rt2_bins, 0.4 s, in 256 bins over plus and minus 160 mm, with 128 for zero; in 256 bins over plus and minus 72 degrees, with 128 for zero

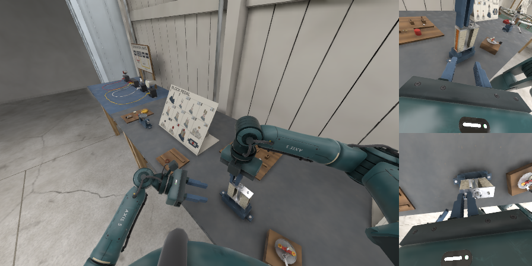R 363 -172 140, -1 -1 -100, -76 -65 1, 9. L 359 -62 94, -17 -92 -34, -98 19 -2, 40. Base. Camera 115 -13 547, 79 -11 -60, -14 -99 0

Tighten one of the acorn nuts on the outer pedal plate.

0 128 128 128 128 128 128 199 128 128 128 128 128 128 162 128 128 128
